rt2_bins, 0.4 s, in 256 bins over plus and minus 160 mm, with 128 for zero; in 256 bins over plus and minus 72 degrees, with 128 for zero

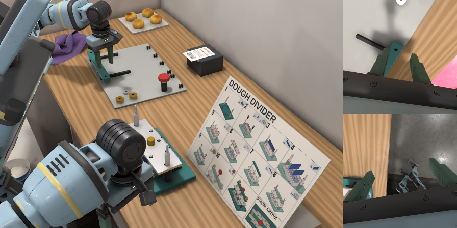R 468 -363 1058, 0 0 -100, -64 -77 0, 110. L 284 482 933, 0 0 -100, -74 -67 0, 42. Base. Camera 577 -953 1789, -2 79 -61, 100 2 -1

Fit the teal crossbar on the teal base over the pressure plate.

0 128 128 128 128 128 128 0 98 192 112 128 128 108 157 128 128 128
